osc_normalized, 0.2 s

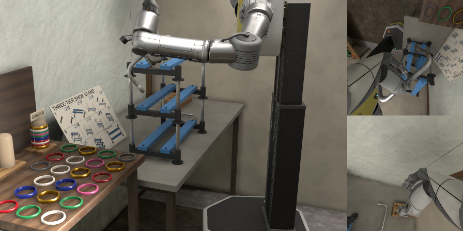R 572 -457 569, -17 13 -98, 78 -58 -22, 59, tips 12 13 134, 26 88 136, 7 88 135, -11 43 71. L 501 365 518, 33 -94 -14, 52 6 85, 9, tips 16 -35 134, 24 -62 134, 1 -59 134, -11 -47 60. Base. Camera 294 2029 809, 6 -95 -31, -100 -6 0

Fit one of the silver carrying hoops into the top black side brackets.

[0.000, 0.000, 0.000, 0.000, 0.000, 0.000, -0.14, 0.000, 0.000, 0.000, 0.000, 0.000, 0.000, 0.000, 0.000, 0.000, 0.000, 0.000, 0.000, 0.005, -0.127, 0.112, -0.006, -0.149, -0.168, 1.00, 0.000, 0.000, 0.000, -0.002, 0.004, -0.007, 0.000, 0.000, 0.000, 0.000, 0.000, 0.000, 0.000, 0.000, 0.000]
